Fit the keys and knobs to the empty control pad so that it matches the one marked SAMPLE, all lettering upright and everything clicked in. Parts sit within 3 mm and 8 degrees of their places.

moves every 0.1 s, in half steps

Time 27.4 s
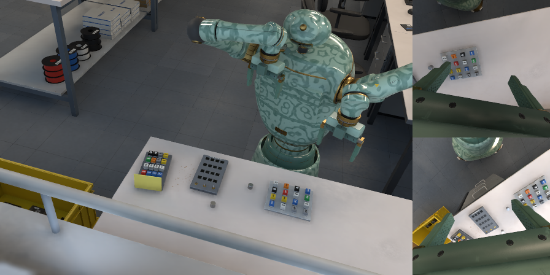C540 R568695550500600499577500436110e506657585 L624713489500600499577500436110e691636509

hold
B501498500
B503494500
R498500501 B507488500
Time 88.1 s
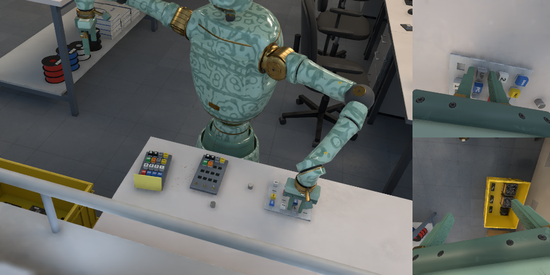C540 R398693610499600499500499400110e421661676 L598766469500600507404498528027e639673512

L500504500
hold
hold
L501500502500500500473
hold
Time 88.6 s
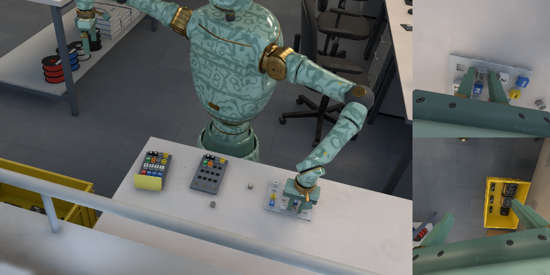C540 R398693610499600499500499400110e421661676 L598767469500600507404498528017e639674512

hold
hold
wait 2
L500488500
L501476502
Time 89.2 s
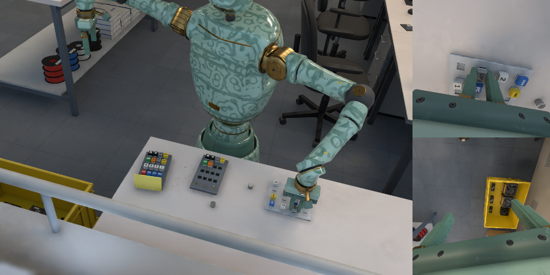C540 R398693610499600499500499400110e421661676 L598765469500600507404498528017e639673512

L501464502
L497458504502496499500
L477466518500484500500
L450480535500470500500
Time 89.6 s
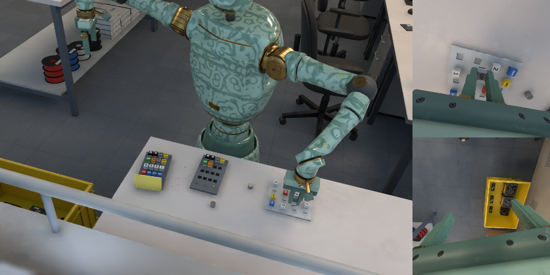C540 R398693610499600499500499400110e421661676 L595758472500600506402498520017e638665513

L428488553500454500500
L412486562500444500500
L412488562498446501500e495528489
L421490556498450501500e481508480
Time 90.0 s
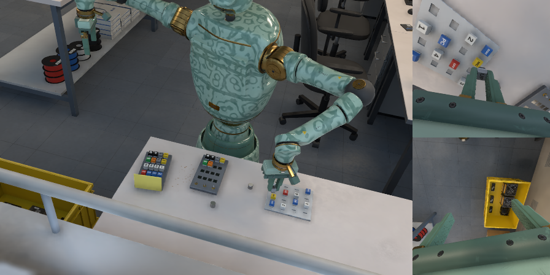C540 R398693611499600499500499400110e421661676 L577755484498600504402498481017e637667511

L423492553498450501500e457472467
L415494559500446500500
L407494565497440499500
L406496568497438499500
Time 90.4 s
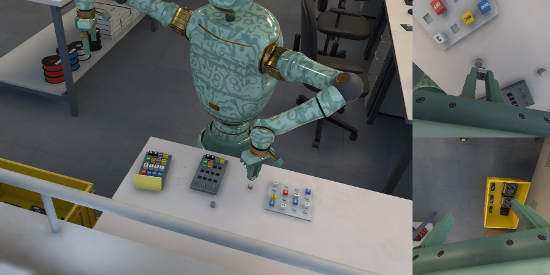C540 R398693610499600499500499400110e421661676 L561754494497600500414498448017e621657502

L406500568498436501500
L406504568498436501500e361468470
L409508564498438501500e371490478
L414510562496444502500e389520482
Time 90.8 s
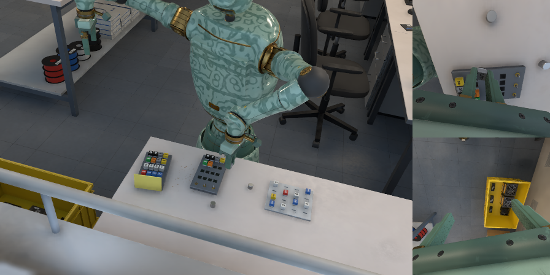C540 R398693611499600499500499400110e421661676 L538755510498600497451496413017e591649494

L424508554496452502500e414534484
L443506539498464501500e437530493
L467506523500476500500e459516498
Re502492499 L484500508e483504502
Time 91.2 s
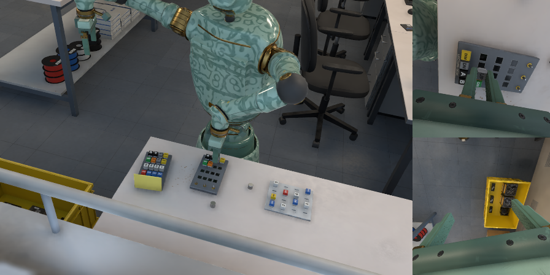C540 R398693610499600499500499400110e421661676 L527756518498600495473495404017e576655493

hold
hold
hold
hold
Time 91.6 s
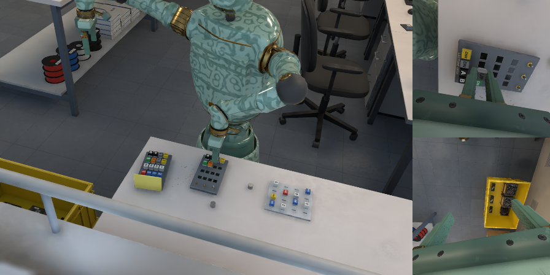C540 R398693610499600499500499400110e421660676 L527756518498600495473495404017e576655493

hold
L502498499
hold
L502500499
hold
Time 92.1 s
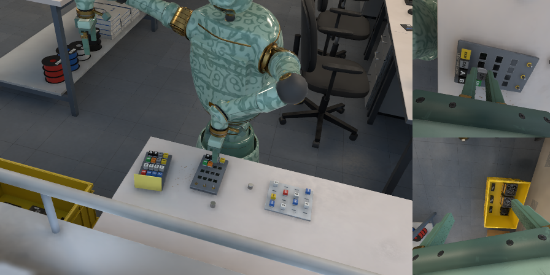C540 R398693610499600499500499400110e421660676 L527756517498600495473494404017e576655493

hold
L500508500502498508500
L500516500504498513500
L500522500
